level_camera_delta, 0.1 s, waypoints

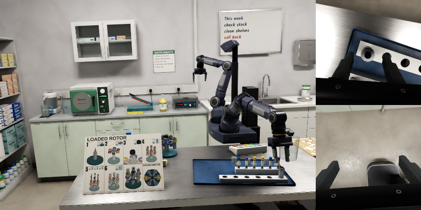R 412 267 2612, -2 96 28, 100 0 7, 110. L 622 565 1262, 3 97 -24, -99 0 -12, 52. Base. Camera 690, -1 19 98, 100 4 0

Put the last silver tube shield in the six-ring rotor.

R500500501500500500500 L501514500 B500500500
